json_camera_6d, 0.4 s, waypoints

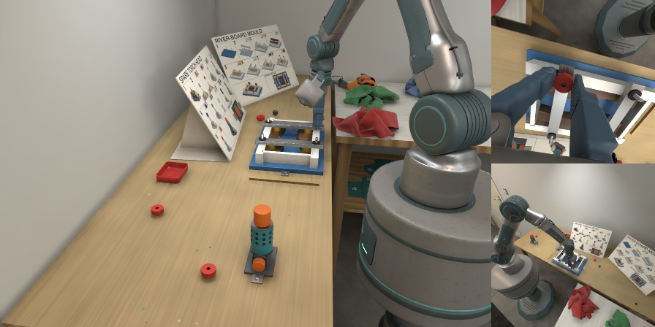R 238 -135 1337, 2 88 47, -22 47 -86, 30. Base. Camera 598, 0 -88 -48
{"arm": {"position": [0.238, -0.135, 1.337], "rotation": [0.974, 0.088, -0.207, -0.224, 0.465, -0.856], "gripper": 0.030}, "base": [0.000, 0.000, 0.000]}

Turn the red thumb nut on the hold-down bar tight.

{"arm": {"position": [0.226, -0.139, 1.346], "rotation": [0.372, 0.436, -0.819, -0.928, 0.191, -0.320], "gripper": 0.000}, "base": [0.000, 0.000, 0.000]}
